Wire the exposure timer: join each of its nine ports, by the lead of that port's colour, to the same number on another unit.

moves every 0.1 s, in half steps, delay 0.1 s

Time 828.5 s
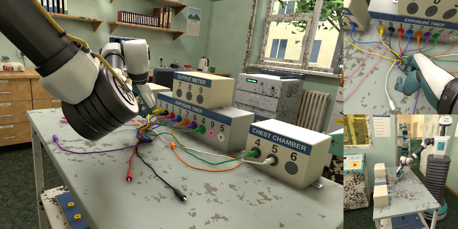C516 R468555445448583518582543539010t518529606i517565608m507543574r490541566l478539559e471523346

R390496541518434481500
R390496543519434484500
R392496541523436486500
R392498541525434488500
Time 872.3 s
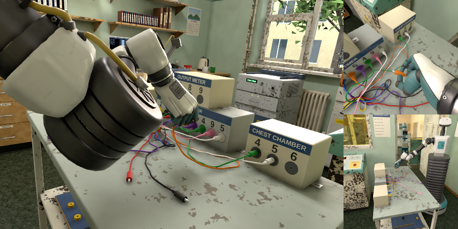C516 R509547407498583555585530457001t518535606i519557608m507545563r490542556l478541551e481516314

B535515486
B541517483
B545519482
B549521480
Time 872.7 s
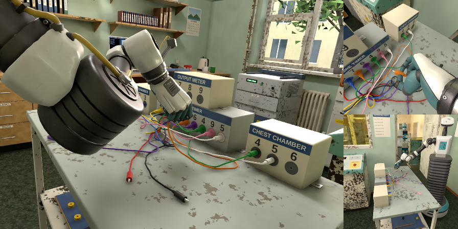C516 R506547416501584555584530454001t518535606i519557608m507545563r490542556l478541551e475517323

B551522480
B553522479
R498498502 B553522479
B553521478
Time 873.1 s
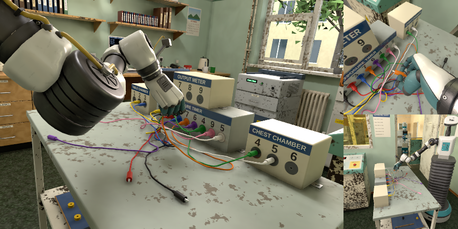C516 R502547428504584555581529449001t518535606i519557608m507545563r490542556l478541551e466516337

B551521479
B548520481
B544518483
B538516485
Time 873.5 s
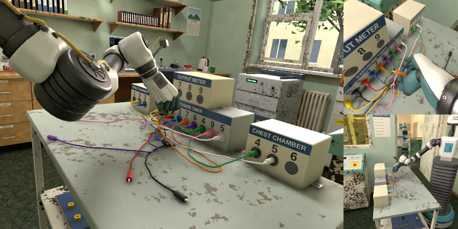C516 R500547440507584554578530445001t518535606i519557608m507545563r490542556l478541551e458516352

B533514487
B526511489
B519508492
B511505495
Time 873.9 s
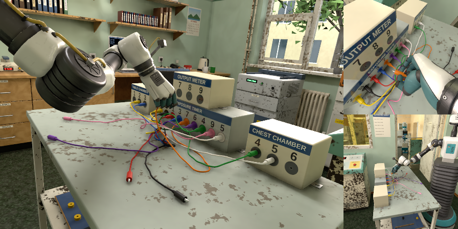C516 R498547450509584554575529441001t518535606i519557608m507545563r490542556l478541551e453516362

hold
hold
hold
hold
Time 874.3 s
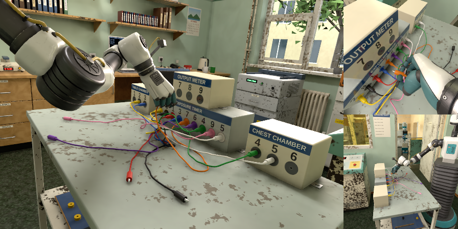C516 R498547451510584554575529441001t518535606i519557608m507545563r490542556l478541551e452516364

hold
R479480514501512510500
R467466529500524518500
R483464553502528524500
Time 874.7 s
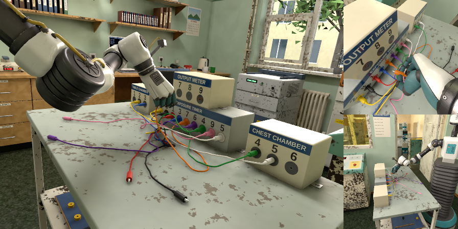C516 R497546451509584554573531439001t518535606i519557608m507545563r490542556l478541551e451517366

R512476567504526522500
R533490559503516514500
R537502541501508506500
R525504518
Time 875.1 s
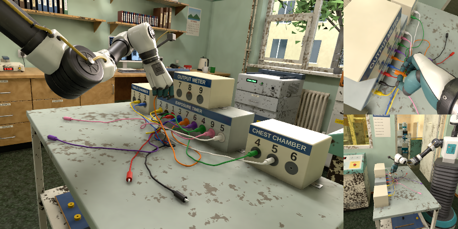C516 R498542463506584554556542429001t518535606i519557608m507545563r490542556l478541551e445515386

R510498505
hold
hold
hold
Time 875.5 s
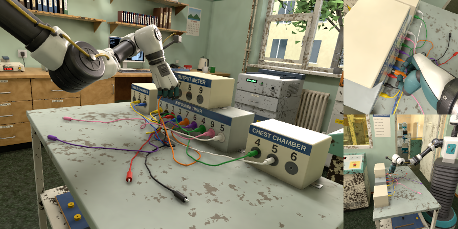C516 R501543466506584554555542428001t518535606i519557608m507545563r490542556l478541551e444513390

R498498498
hold
R499498494
hold
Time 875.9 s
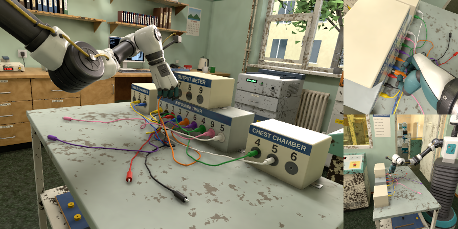C516 R501543466506584554555542428001t518535606i519557608m507545563r490542556l478541551e444513390

hold
hold
R502494500500502500500
R506492503498506502500t502522485r500501500
R508492505498508502500
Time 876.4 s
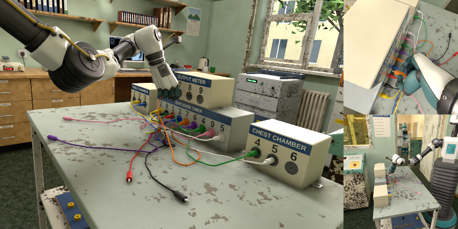C516 R502543465507584554555542428001t518535606i519557608m507545563r490542556l478541551e445513390

R508492505498508502500
R508494505
R508492505
R504492502
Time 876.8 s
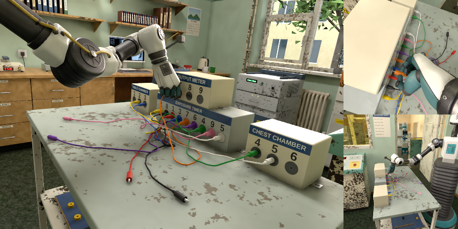C516 R504542467508585553551542425001t518535606i519557608m507545563r490543556l478541551e444511394

R502490500
R502490500
R502492500
hold
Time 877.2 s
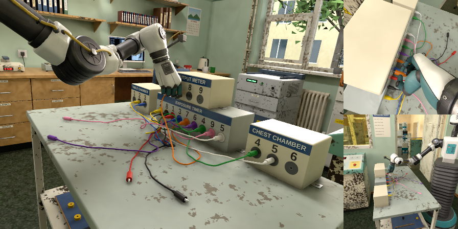C516 R505541467508585553551542425001t518535606i519557608m507545563r490543556l478541551e444510396

R502494502
R506494504500502500500
R509492509500504502500
R511492511500504502500
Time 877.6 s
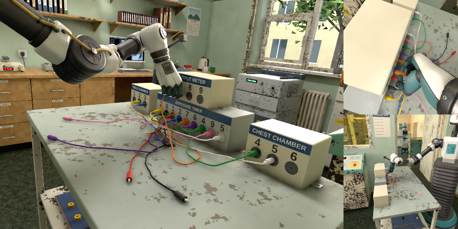C516 R505541467508585552550542424001t517535606i519557608m507545563r490543556l478541551e444509397

R511492513
R513492513i506476481
R511492511
hold
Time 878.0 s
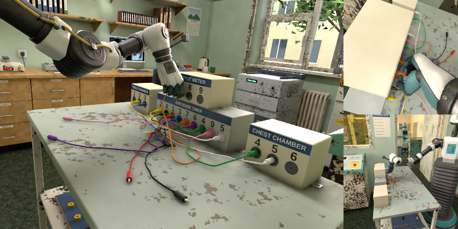C516 R506541468508585552548542423000t516536606i519558608m507545563r490543556l478541551e443507400

R507490509t505522484i505476482
hold
hold
R500492502
R494492497
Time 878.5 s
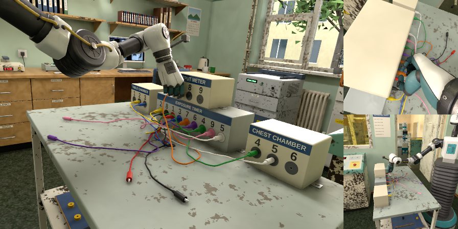C516 R507541469508585551548542423000t515536606i519558608m507545563r490543556l478541551e443506401

R492492497
R494492497500500500500
hold
hold
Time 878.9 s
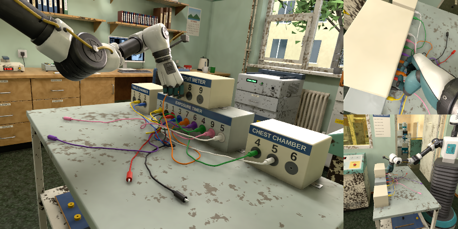C516 R507541469508585552548542423000t517536606i519558608m507545563r490543556l478541551e443508399

Rt502512493i502486492
Rt499500500i500499500
Rt499498500i499502500
Rt499495501i499504499
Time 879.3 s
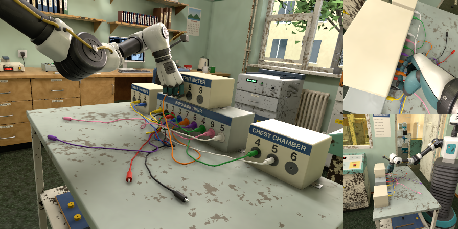C516 R506541468508585552548542423001t517535606i520558609m507545563r490543556l478541551e443508399

R496496500t500492500i499507499m500499503r500499502l500499501
Rt500494500i499506498m500499506r500500504l500499504
Rt501498500i499504499r500499504l500499503
Ri499500500m500500506l501499505
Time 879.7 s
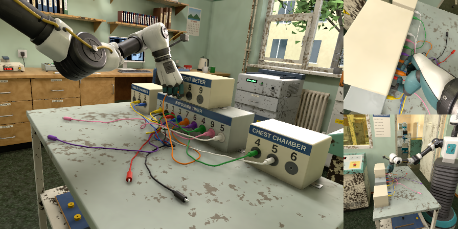C516 R506541469508585552548542423010t517529607i518564608m507544564r490542557l478541552e443508399

Ri500499500m500500506r500497504l501499504
Rr500498504l501499504
Rr500499504
Rl500500502
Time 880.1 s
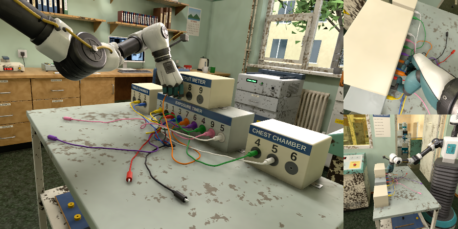C516 R506541469508585552548542423011t517529607i517566608m507543573r490540563l479539558e443508399

Rr500500502
R498492496
R495480488
R492464477
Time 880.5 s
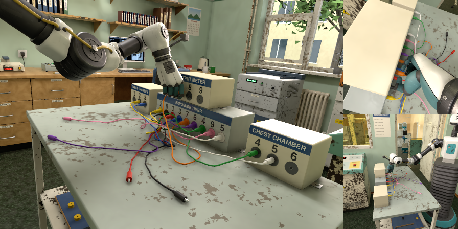C516 R506541469508585552548542423010t517529607i518565607m507543574r490540566l478539560e443508399

R481458468497488494500
R461466463493470485500
R439482463490452479500
R427496466490440475500
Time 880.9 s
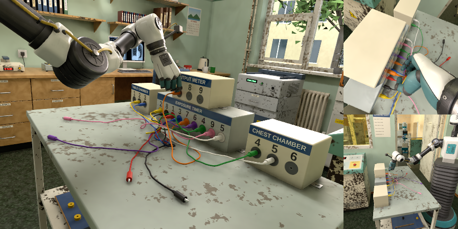C516 R503534463508586551557538427010t517529607i518565607m507543574r490540566l478539560e446511391

R418506469490434473500
R413514466490432475500
R407526462490432477500
R403540458490430481500
